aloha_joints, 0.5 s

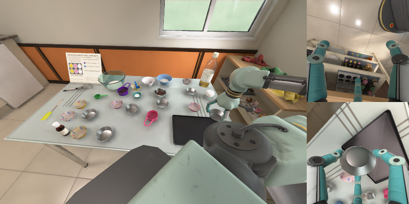R joints 71 127 -84 128 119 -90 -40, 127 -550 95, 1 -1 -100, 38 93 0, 80, tips 0 -49 147, 41 24 147, -41 24 147. L joints 93 132 -82 114 -132 125 -153, 66 622 140, 0 0 -100, -1 -100 0, 142, tips 0 82 147, 71 -41 147, -71 -41 147. Torso joints 268. Base. Head -40 45. Camera 81 -52 547, 54 -46 -70, -64 -77 0
[1.625, 2.309, -1.426, 1.987, -2.297, 2.182, -2.665, 1.00, 0.000, 0.082, 0.147, 0.071, -0.041, 0.147, -0.071, -0.041, 0.147, 1.243, 2.214, -1.474, 2.240, 2.077, -1.564, -0.693, 0.56, 0.000, -0.049, 0.147, 0.041, 0.024, 0.147, -0.041, 0.024, 0.147, 0.268, 0.000, 0.000, 0.000, -0.698, 0.781]

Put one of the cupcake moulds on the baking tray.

[1.625, 2.309, -1.427, 1.986, -2.297, 2.182, -2.665, 1.00, 0.000, 0.082, 0.147, 0.071, -0.041, 0.147, -0.071, -0.041, 0.147, 1.240, 2.224, -1.477, 2.241, 2.085, -1.565, -0.706, 0.46, 0.000, -0.047, 0.147, 0.039, 0.022, 0.147, -0.039, 0.022, 0.147, 0.268, 0.000, 0.000, 0.000, -0.697, 0.780]
